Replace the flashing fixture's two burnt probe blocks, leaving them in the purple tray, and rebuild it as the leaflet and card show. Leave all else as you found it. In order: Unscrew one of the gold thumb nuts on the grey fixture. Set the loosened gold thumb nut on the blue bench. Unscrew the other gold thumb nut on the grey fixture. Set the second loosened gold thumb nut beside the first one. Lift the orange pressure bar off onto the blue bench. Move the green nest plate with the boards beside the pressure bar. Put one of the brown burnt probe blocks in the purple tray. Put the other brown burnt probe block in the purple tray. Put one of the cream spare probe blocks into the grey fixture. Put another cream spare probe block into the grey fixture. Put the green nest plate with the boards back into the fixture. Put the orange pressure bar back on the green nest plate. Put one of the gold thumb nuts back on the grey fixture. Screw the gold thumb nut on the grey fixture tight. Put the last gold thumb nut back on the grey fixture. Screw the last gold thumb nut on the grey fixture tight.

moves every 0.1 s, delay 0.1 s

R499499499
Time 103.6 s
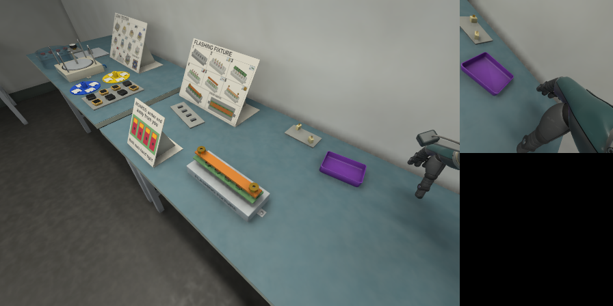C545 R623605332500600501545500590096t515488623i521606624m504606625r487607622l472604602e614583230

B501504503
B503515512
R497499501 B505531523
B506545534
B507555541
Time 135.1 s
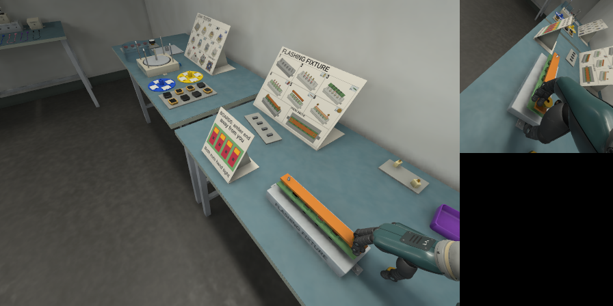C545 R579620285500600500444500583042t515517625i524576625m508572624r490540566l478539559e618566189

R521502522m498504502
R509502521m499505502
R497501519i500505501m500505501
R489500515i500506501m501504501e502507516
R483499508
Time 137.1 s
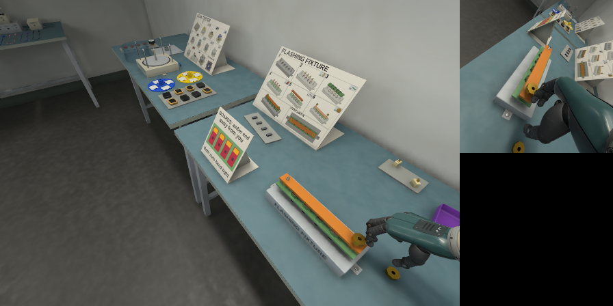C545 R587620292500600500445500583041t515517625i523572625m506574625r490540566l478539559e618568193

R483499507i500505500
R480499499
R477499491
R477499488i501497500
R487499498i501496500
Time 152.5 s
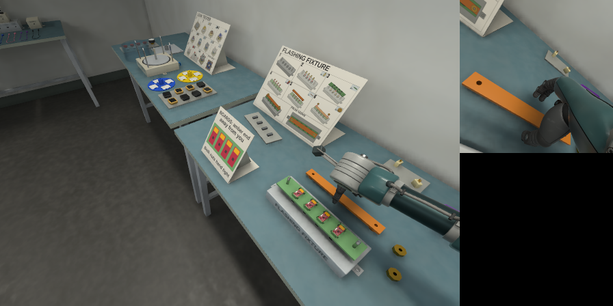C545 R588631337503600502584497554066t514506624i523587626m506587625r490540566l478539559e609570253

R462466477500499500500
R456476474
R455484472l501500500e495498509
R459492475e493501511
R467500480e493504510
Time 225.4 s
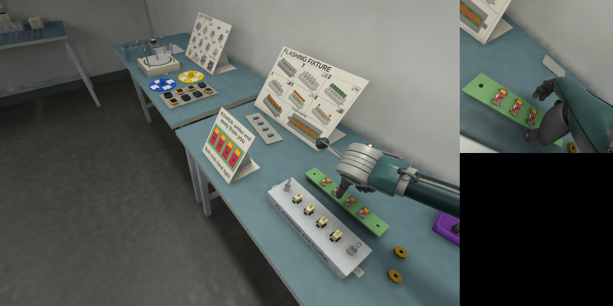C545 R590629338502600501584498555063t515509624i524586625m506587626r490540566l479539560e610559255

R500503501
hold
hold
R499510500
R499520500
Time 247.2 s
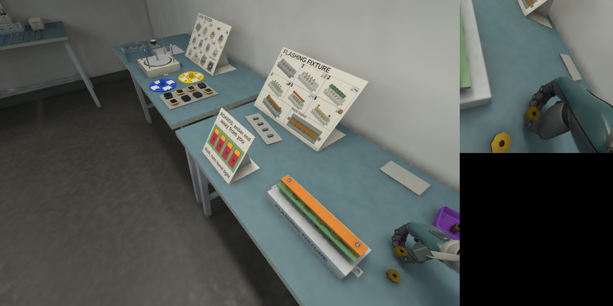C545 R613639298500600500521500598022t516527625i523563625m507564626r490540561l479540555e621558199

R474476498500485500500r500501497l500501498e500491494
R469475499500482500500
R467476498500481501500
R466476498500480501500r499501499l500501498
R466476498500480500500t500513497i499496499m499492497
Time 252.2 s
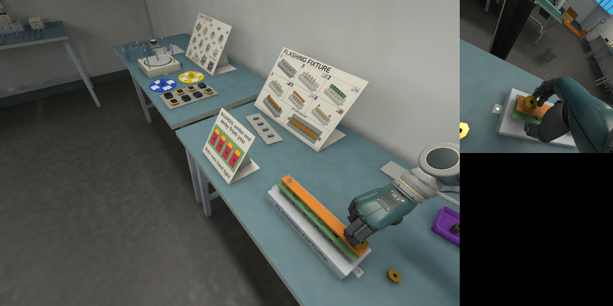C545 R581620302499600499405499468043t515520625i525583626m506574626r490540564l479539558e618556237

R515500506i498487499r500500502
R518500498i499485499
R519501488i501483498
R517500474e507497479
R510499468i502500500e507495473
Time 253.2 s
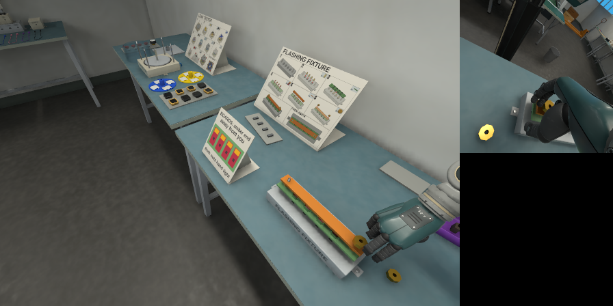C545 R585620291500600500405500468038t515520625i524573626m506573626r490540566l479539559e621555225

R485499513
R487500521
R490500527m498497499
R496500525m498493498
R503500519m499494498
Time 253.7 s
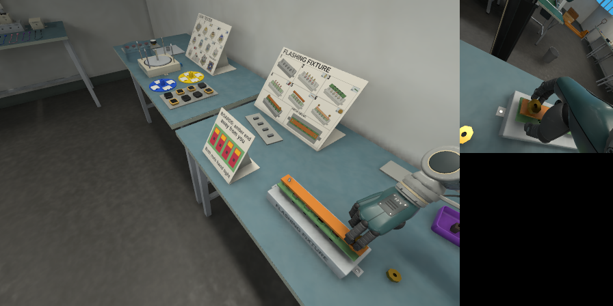C545 R580620300500600499405499467042t515520625i526581626m506574625r490540566l479539559e619556236

R510500511i498491500m500499500
R516500504i498489499e500496502
R519500498i499487499e500497497
R520500489i500484498e503500490
R519500474i502487498e507499477
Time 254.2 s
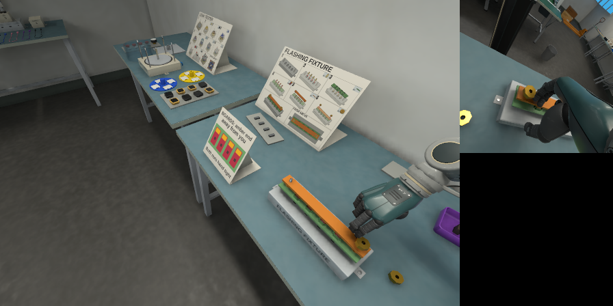C545 R587620302500600500405500469036t515520625i521569625m506573625r490540566l479539559e619555235

R511500467
R501501471i501504501
R492502480i501507502m502506502
R485501489i501506501
R483500496m500501500
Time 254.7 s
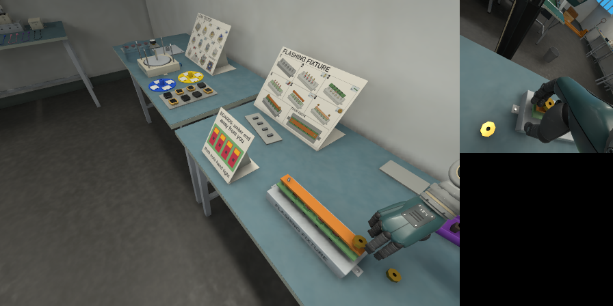C545 R588620291500600500405500468037t515520625i523572625m507574626r490540566l479539559e620555226

R484499505
R486499513
R487499521
R489500527m498497499
R496500525m498492499e495498521
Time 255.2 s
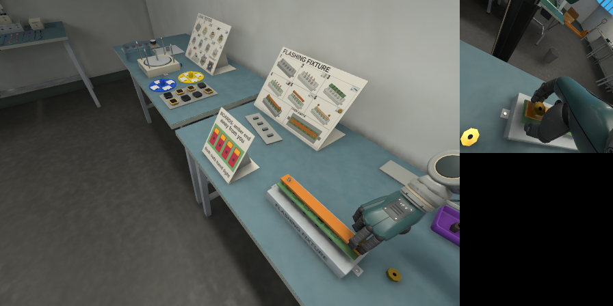C545 R580620298500600499406499467042t515520625i525577626m507577626r490540566l479539559e619556234

R504500519m499494499
R511500512i498492500m500499500
R515500505i499489499
R518500497i499487499
R520500488i500485498
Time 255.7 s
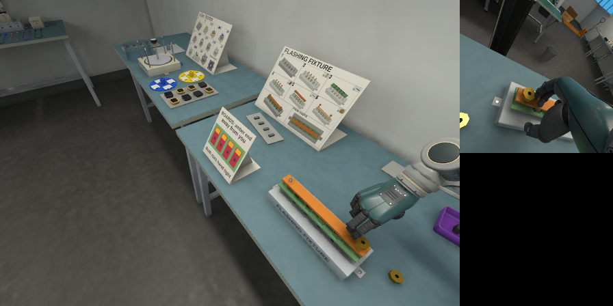C545 R585620303499600500405500469041t515520625i521579626m506573625r490540566l479539559e618555236

R519500474i502487498
R512500467
R502501471i502504501m501502501
R492502480i501506502m502506502e503497487
R485501490i501506502m501503501e501497494
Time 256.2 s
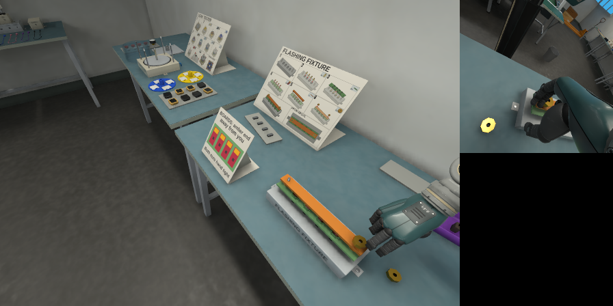C545 R588621292500600500405500468037t515520625i524570625m506573626r490540566l479539559e620555226

R483500497i500503500m500501500
R484500504m500499500
R486499513
R487499522m499500500
R489499526
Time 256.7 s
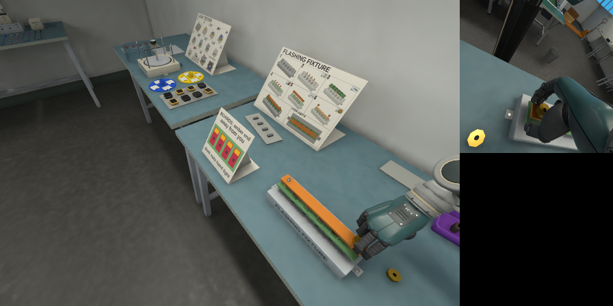C545 R581621296500600499406500467041t515520625i524573625m508580627r490540566l479539559e620555232

R494500518m498493498
Rm499494498
Ri498493500m500499500
Ri498492500
R501499502i499491499
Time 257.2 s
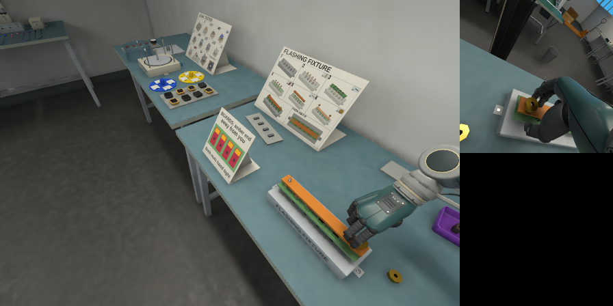C545 R580621299500600499405499468041t515520625i524579626m506573625r490540566l479539559e619556235

R503500508i499490499
R506500512i499489499
R511500511i498487498
R516501506i499484498
R519501498i500483498e501496498
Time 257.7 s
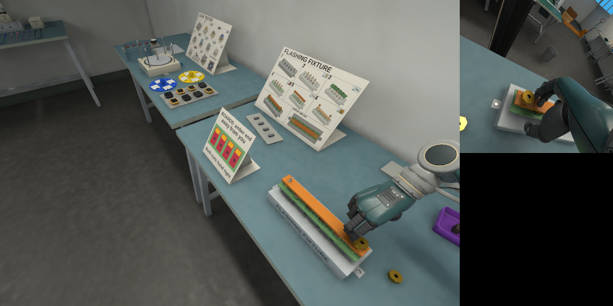C545 R582621303499600500405499468041t515520625i522579626m506573626r490540566l479539559e618556237

R519500488e503497490
R516499476i501497499e506500479
R510499470i501506501e507500473
R501502472i501509501e506498477
R492502480m502506501e502499485
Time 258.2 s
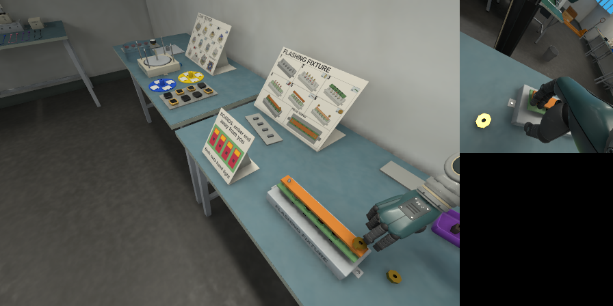C545 R589621294499600500405500469034t515520625i524569625m506569624r490540566l479539559e620555227

R485501488m502507502
R483500496m500502500
R484500504i500501500
R486499513
R487499522m499499500
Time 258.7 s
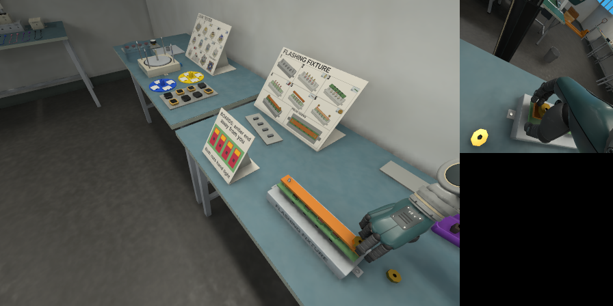C545 R583622292500600499405500468039t515520625i524573625m507575625r490540566l479539559e620555227

R490500528m499496499
R496500525m498492499
R503500518i498495500m499494499
R510499511i498491500m500499500
R515499504i498489499m501501500
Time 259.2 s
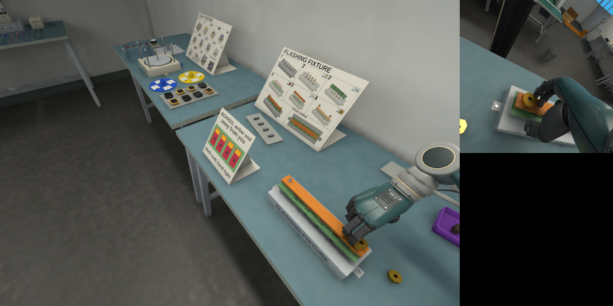C545 R581622302499600499405499468042t515520625i524581626m506572625r490540566l479539559e618557237

R519500498i499487499
R521501489i500485498m500501500
R523500475
R517499468i502498500
R504501469i502504501e506494476
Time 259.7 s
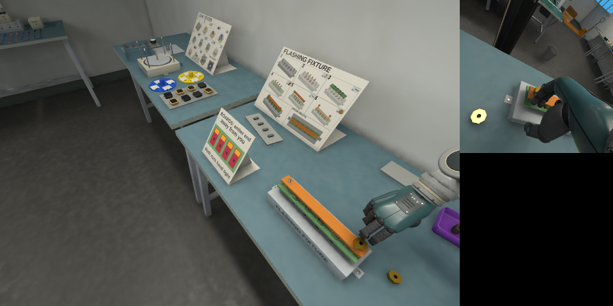C545 R591621296499600500405499469034t515520625i522567624m506572625r490540566l479539559e620557229

R490501477i501506501m501502501
R479499486
R474499493
R475499503
R479499511
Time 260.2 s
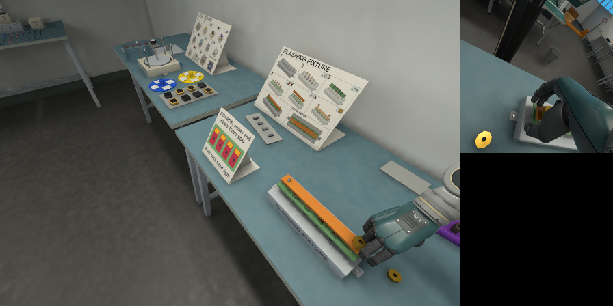C545 R583621289500600500405500468038t515520625i523573625m506574626r490540566l479539559e621555224

R485500515
R491501514
R496501508
R498500502
hold
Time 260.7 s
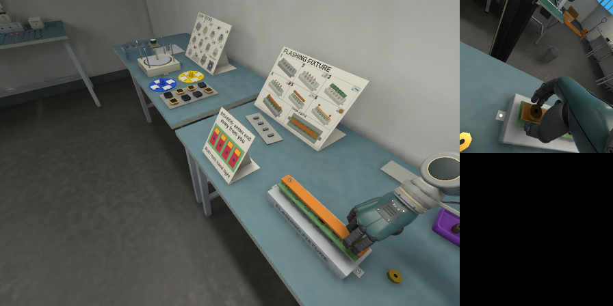C545 R578621295500600500405500468038t515520625i523573625m507574626r490540566l479539559e619556231

hold
R499499500500479500500t500505500i500496500m500495500e495497519
R499500501500462500500t500506500i500495500m500494500
R498500502500470500500t500506500i500495500m500494500
Rt500505500i500495500m500494500
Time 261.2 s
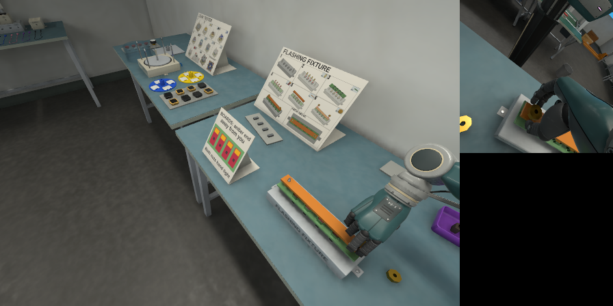C545 R578622296500600500422500437028t515526625i523569625m507569626r490540566l479539559e617556239

Rt500504500i501500500m500500499
Rt500504500i500501500m500501499
Rt500507498i500496499m500494498
Rt502520493i498488497m499486496r500500498l500500498
Rt504532486i498481494m499479492r500500497
Rt505536483i497481493m499478490l501500497
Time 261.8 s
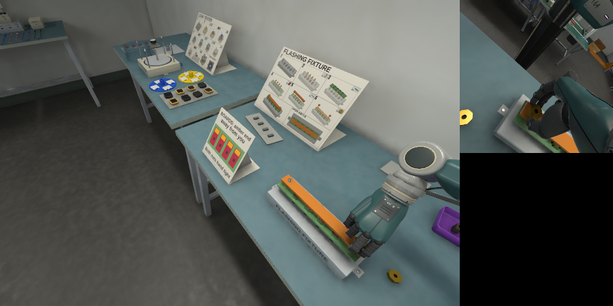C545 R578622295500600500423500436022t515530624i524567625m506567626r490540565l479539559e617556240

Rt504529488i498485495m500483493r500500497
R499499499500503500500r500500497l501501498
R499499499500518500500t505531486i497484495m500481492l501501498
R499499498500535499500t506535484i497482494m499480491r500500497l500500498e509499471
R499499498500544499500l500500498
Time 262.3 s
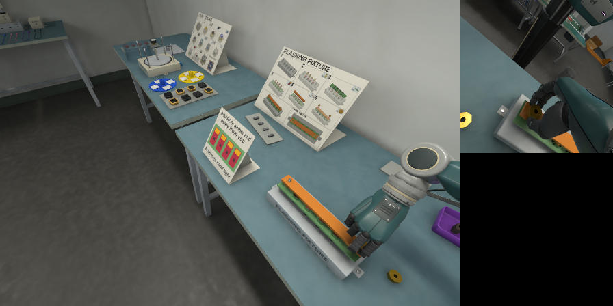C545 R578622295500600500413499450020t514530624i524565625m507566625r490540560l479540555e619556234

R499499498500546500500r500501497l500500498
R498499498500546500500l500501498e507499458
R498499498500546499500
R498499499501547499500r499501499l500501499
R498499499501545500500
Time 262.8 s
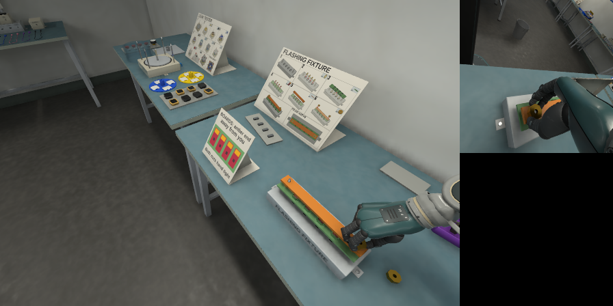C545 R578622295500600499402500522019t515531624i525564625m505566625r491541557l479541552e621556217

R499499500501535500500
R499499500501525500500r500501499l500501499
R500499501500520500500
R500499501500519500500
R500499501500519499500t504531486i496484494m500482492
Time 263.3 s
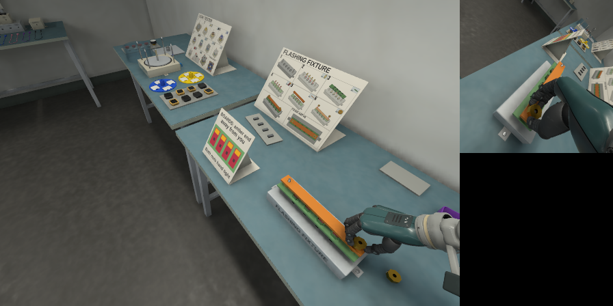C545 R577622295499600499433500574019t516531624i525564625m505566625r490542556l478542551e621555204

R501499501500519499500t504535483i496482493m500480491r500501500
R501499501501519499500
R501499501501519499500i496482493
R501499501500519499500
R501499501500519499500
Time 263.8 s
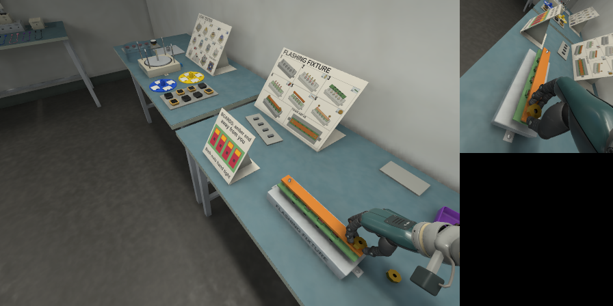C545 R578623295499600500458500591019t516531624i526564625m506566625r490543556l478542551e621555201

R501498501500519499500
R501498501500519499500
R501499501500519499500
R501498501501519499500
R502498501500520499500
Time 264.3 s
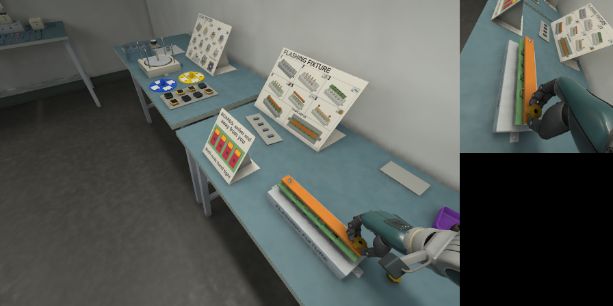C545 R577623295499600500490500600019t514531624i525564625m506566625r490543556l478542551e621557202

R502498501500520499500t508535483m499480491e502494511
R502498501500520499500
R502498501500520499500t511536483
R502498500500520499500
R502498500500519499500
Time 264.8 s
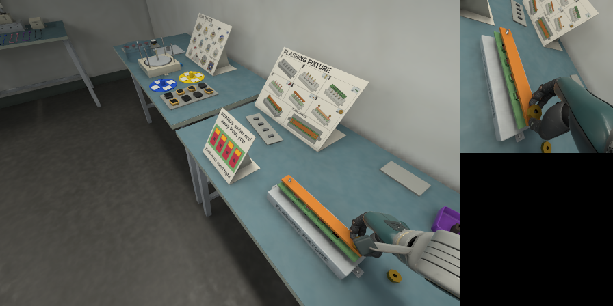C545 R577622295499600500524500597019t511530624i525564625m506566625r490543556l478542551e622556207

R502498500500520499500t513536483i495482493
R501498500500519499500e500499519
R501498500500512499500
R502498500
hold
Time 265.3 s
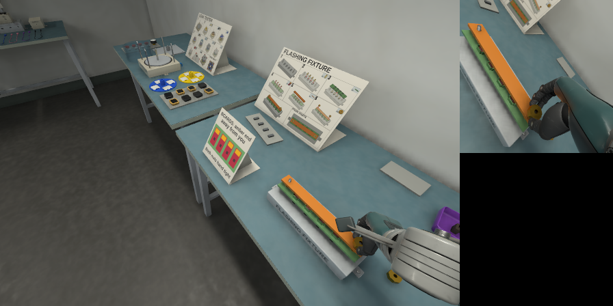C545 R577622295499600501550500586019t515530624i523563625m506566625r490543556l478542551e622556215

R503498499500502499500
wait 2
Rt506528489i498488496m500485494
Rt502510497i499496499m500495498
Rt500499500i500501500m500501500
Rt500499500i500501500
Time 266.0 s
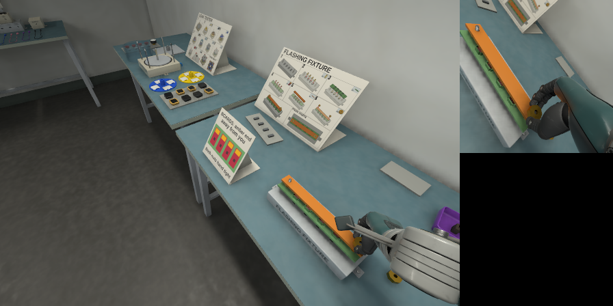C545 R577622295499600501551500586022t517529624i524564625m506567626r490543556l478542551e622556215

Rt500499500i500501500m499502500
Rt499499500i499501500m500503500
Rt498495500i499505500m500506500r500499501l500499501
Rt498492500i499509500m500506500r500500503l501497503
Ri500509500m500503500r500498506l500499504
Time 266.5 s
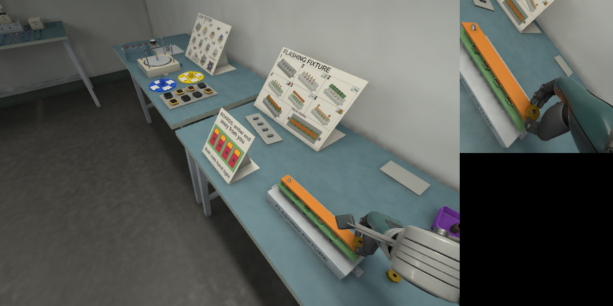C545 R578622295500600501552499585031t516524624i523569625m506571626r490543557l478542551e622556215

Rt499497500i501503500r500499503l501498504
R498498500i501499500r500497504l500499505
R498488499r500498504
R499478499t500501500l500500503
R503475498499499500500
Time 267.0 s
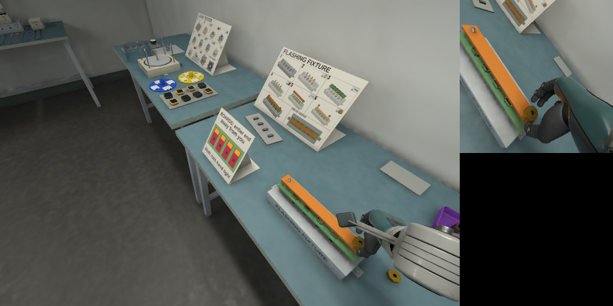C545 R578617295500600501552499585039t515520624i524573625m506573626r490539564l478539558e622555215

R507480496499497500500r500501501l501500501
R516495492500494500500r500501501
R525511488500491500500
R534524483500488500500r500500501
R538531481500486500500
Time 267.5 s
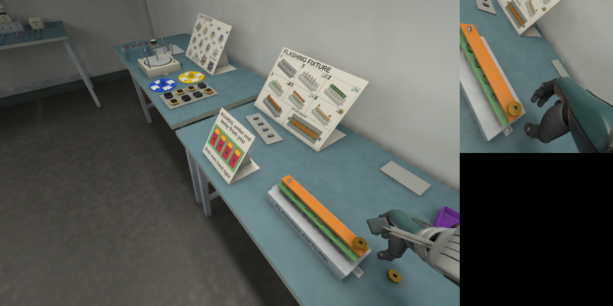C545 R586616292500600500543500590038t515520624i524573625m506573626r490540565l479539559e621554203

R536536482500487500500
R530537486500489499500
R520533490501492499500
R512525494501495500500
R504513497
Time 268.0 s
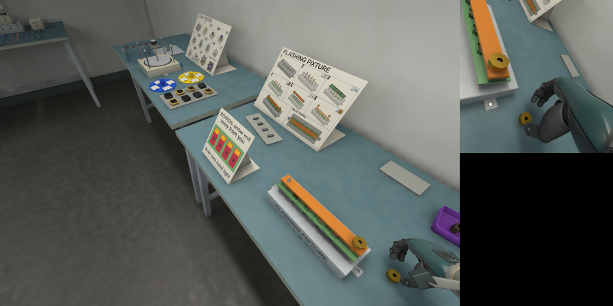C545 R602635284500600500524500597038t515520624i524573625m506573626r490540566l479539559e617558186

R500504499
hold
hold
R499506499
R498513499
R498517498
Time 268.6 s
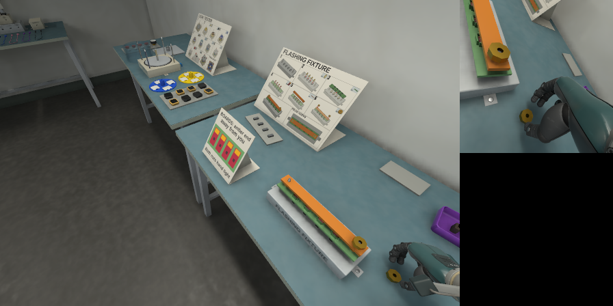C545 R603637284500600501524500597038t515520624i524573625m506573626r490540566l479539559e617558186

R498515498
R498509499
hold
hold
R499499499
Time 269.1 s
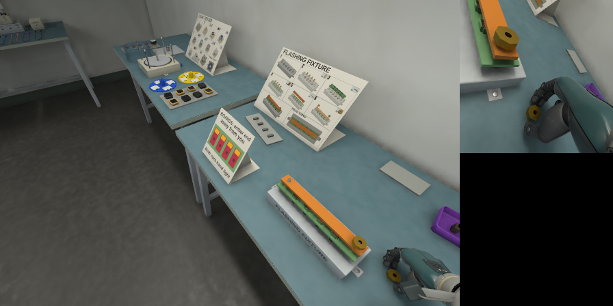C545 R602643284500600500524500597038t515520624i524573625m506573626r490540566l479539559e618559188

Rt500503500i500498500m501497500
Rt500505500i500495500m501495500
Rt500505500m500494500
Rt500505500i500495500m500494500
Rt500504500i500495500m500494500
Rt500504500i500495500m500494500
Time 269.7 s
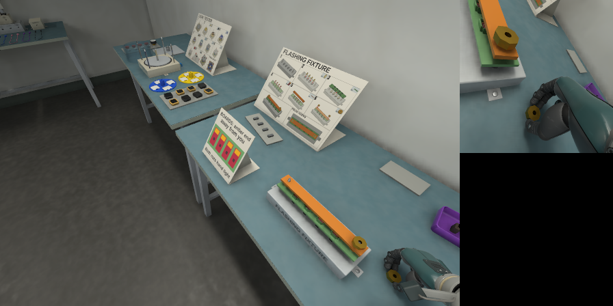C545 R602643284500600500524500597025t515526625i524567625m507566626r490540566l479539559e618559188

Rt500499500i500495500m500499499
Ri500495500m500500499
Rt500504499i499499500m500496499
Rt500511498i499499499m500494499r500500499l500500499
R499498500t501512498i499498499r500500497l500500497
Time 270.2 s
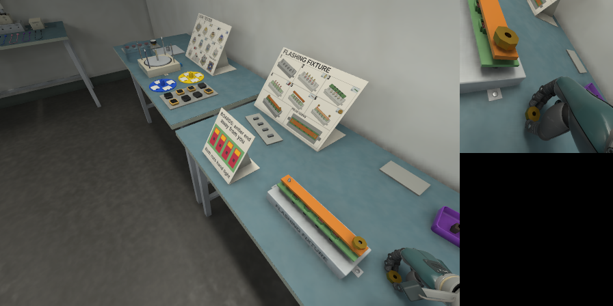C545 R602643284500600500524500597023t515526625i524563626m507565626r490540566l479539559e618559188

R498490500t501512498i500496499m499494498l501500497
R497481502500499500500t500511497m499493497r500500497
R492472507500496500500r500500497l501501498
R487467512500493500500l500500498
R481464520500489500500r500500497l500500498
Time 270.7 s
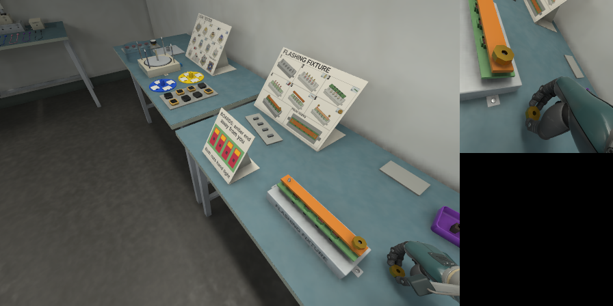C545 R601635286500600500520500598021t516528624i524563625m506565626r491540561l479540555e618558187

R475464526500486500500m500493497r500500497l500500498
R469466531500483500500
R466468534500481500500r499501498l500501498
R465472535500480500500
R465477535500480500500
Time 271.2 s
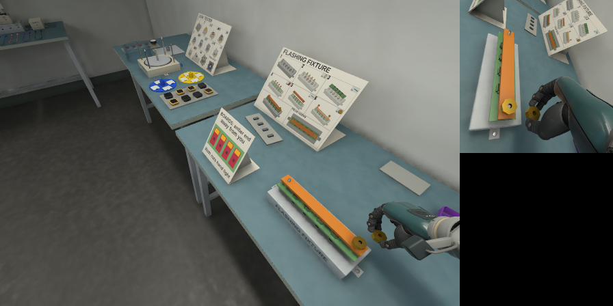C545 R587617301500600500491500600021t516527624i524563625m506565626r490540558l479540552e621556199

R465484535500480500500r500501499l500501499
R465488535500480500500
R465493535500480500500
R465496535501480501500t499513497i499495498m500492497r500501499l500501499
R465499535501480501500t499514496m500491497
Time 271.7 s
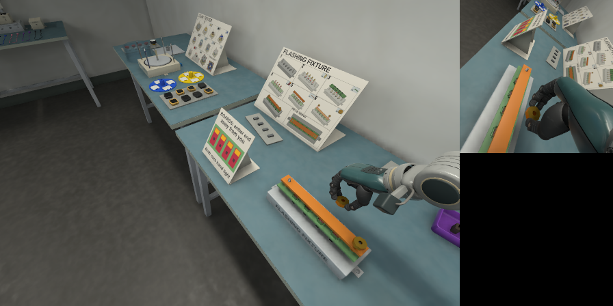C545 R567610321500600499452500588021t516527624i524563625m506565626r490541557l478541551e620554230

R466499534501481500500t499515496i499495498r500502499
R466501533500481500500t500515496
R467502532500482500500m500490496
R472502527501484500500
R478502522501487500500
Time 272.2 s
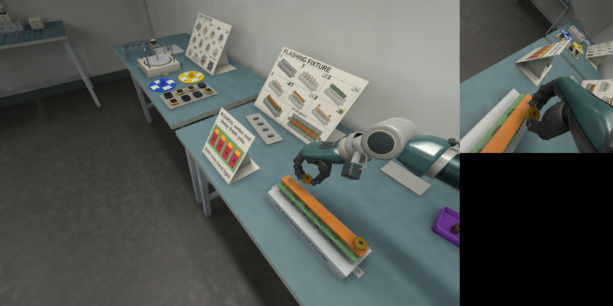C545 R551611338500600500426500567021t515528624i524562625m507565626r490543556l478542551e611558253

R485502514501492500500
R490501508501492500500e491486515
R495500503500478500500t501513497i499496499m499491497e489498516
R499499502500461500500t501512497i499497499
R500502500500450501500t501511497
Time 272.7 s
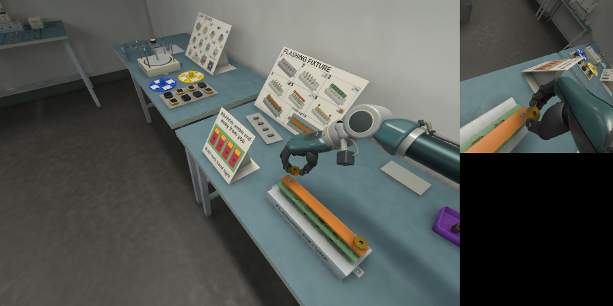C545 R547611343500600500407500536021t515527624i524563625m506565626r490543556l478542551e604559264

R500500500500448501500t500513497i499496499
R498499499500463500500t500514496i499495499m500491496
R498499499500484500500t500515496
Rt500513497i499496499
R500499498t499511497i500497499m500493497
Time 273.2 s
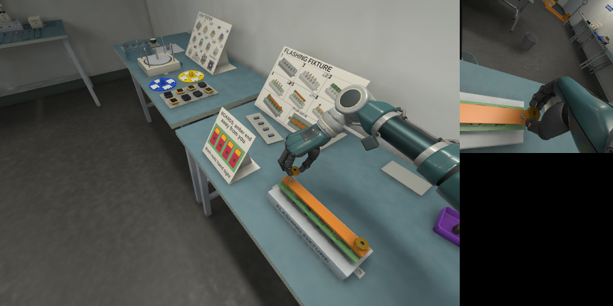C545 R548611343499600500401499485021t516527624i524563625m506564626r490543556l478542551e595563273

R499500499
R497508500500500499500
R495517499e497505502
R496517498
R498511499
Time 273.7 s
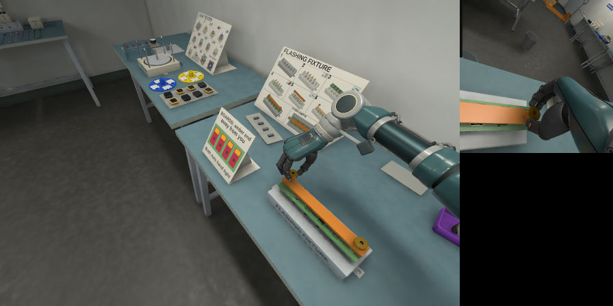C545 R547616343500600500401500485021t515527624i524563625m507565626r490543556l478542551e594565273

R499508499
R499506499
R499506500t500513497i499497499m499492497
R499505500t500514496m499491497
Rt501514497i499496499
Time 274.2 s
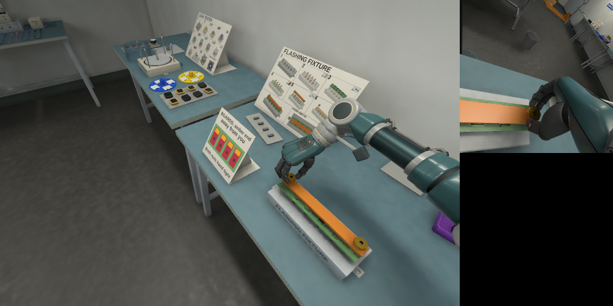C545 R547619343499600500401499485021t515528624i524562625m506565625r490543556l478542551e594566274

Rt501515496i499495499m500490496
Rt501510498i499497499m500492497
Rt500504499i500499500m500496499
Rt500499500i500501500m499500500
Rt500499500i500501500m500501500
Rt500498500i500502500m500502500
Rt500498500i500502500m500502500
Rt500495500i500505500m500504500
Rt500495500i500507500m500507499r500499502l500499501
Ri500506500m500505499r500498506l501498505
